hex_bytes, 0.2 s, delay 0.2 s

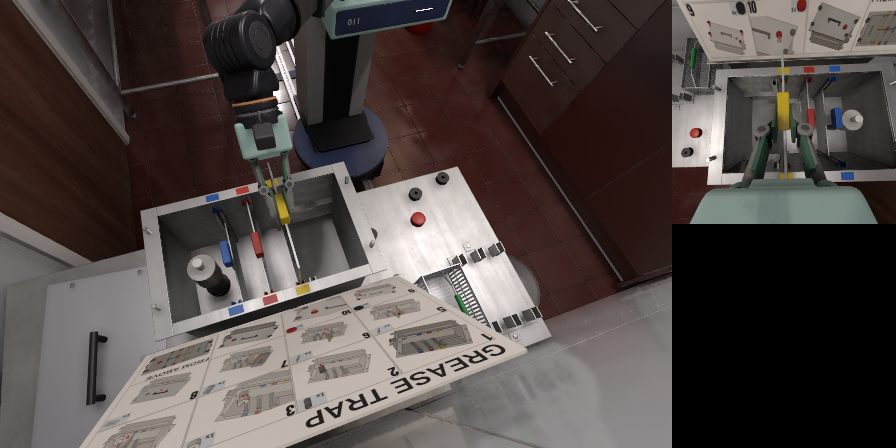R -59 486 254, 21 72 -65, -95 0 -31, 13. Camera 767, 5 91 42, 100 -6 0

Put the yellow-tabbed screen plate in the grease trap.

6FA809911800800800FEC
